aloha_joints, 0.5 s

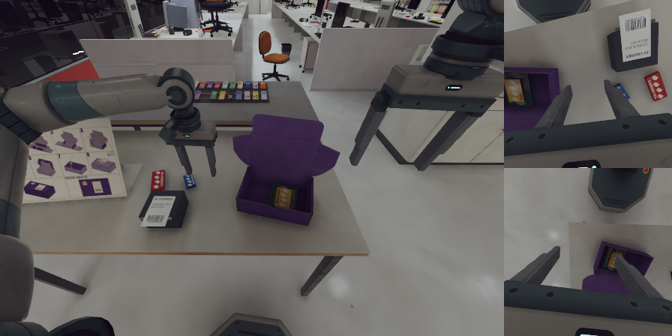R joints 114 48 -80 123 -61 104 -100, 442 -225 1134, 0 0 -100, 0 100 0, 114. L joints 96 47 -89 119 96 -92 75, 526 220 962, 0 0 -100, -6 100 0, 67. Torso joints 654. Base. Head 7 44. Camera 136 10 1382, 71 9 -70, 12 -99 0
[1.677, 0.820, -1.553, 2.071, 1.673, -1.614, 1.311, 0.52, 1.985, 0.841, -1.393, 2.147, -1.067, 1.812, -1.750, 0.89, 0.654, 0.000, 0.000, 0.000, 0.123, 0.774]

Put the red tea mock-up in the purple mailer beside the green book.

[1.594, 1.092, -1.610, 1.983, 1.568, -1.548, 1.159, 0.52, 1.982, 0.842, -1.395, 2.150, -1.071, 1.810, -1.750, 0.89, 0.656, 0.000, 0.000, 0.000, 0.126, 0.775]
